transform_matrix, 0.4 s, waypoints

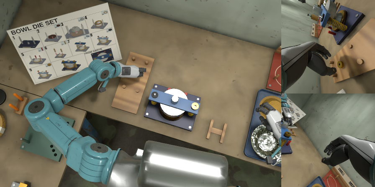R 410 -256 251, 40 31 -86, 71 48 51, 19, tips 15 30 125, 23 64 125, 6 64 125. L 487 276 86, 43 3 -90, -23 97 -7, 44, tips 15 -17 124, 24 -76 125, 6 -77 125. Base. Camera 18 75 1489, 26 9 -96, 30 -95 -1
right matrix: -0.572 0.714 0.403 0.410 0.820 0.483 0.308 -0.256 0.025 0.506 -0.862 0.251; gripper: 0.019; thumb: 0.015 0.030 0.125; index: 0.023 0.064 0.125; middle: 0.006 0.064 0.125
left matrix: -0.875 -0.226 0.428 0.487 -0.234 0.972 0.033 0.276 -0.423 -0.072 -0.903 0.086; gripper: 0.044; thumb: 0.015 -0.017 0.124; index: 0.024 -0.076 0.125; middle: 0.006 -0.077 0.125
base: 0.000 0.000 0.000

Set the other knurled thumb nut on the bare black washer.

right matrix: -0.572 0.715 0.402 0.411 0.820 0.483 0.308 -0.256 0.026 0.506 -0.862 0.250; middle: 0.006 0.063 0.125
left matrix: -0.967 -0.255 0.002 0.505 -0.255 0.967 -0.002 0.276 -0.001 -0.002 -1.000 0.035
